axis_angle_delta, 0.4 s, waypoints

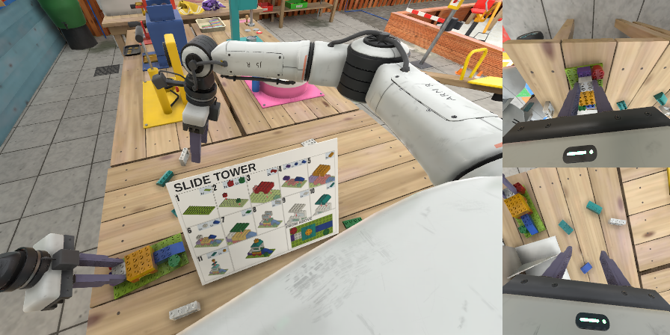R 577 -107 194, 11 17 -98, 83 -55 0, 70. L 413 200 49, 0 -40 -92, 100 -3 1, 31. Base. Head -29 50. Camera 137 -37 611, 56 -31 -77, -48 -88 0

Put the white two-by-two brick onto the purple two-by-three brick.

right position: 0.0 0.0 0.1; rotation: 0.79 -0.61 0.07 0.1
left position: -0.1 0.0 -0.1; rotation: 0.86 0.51 0.01 0.8; gripper: 4.6
base: 0.0 0.0 0.0
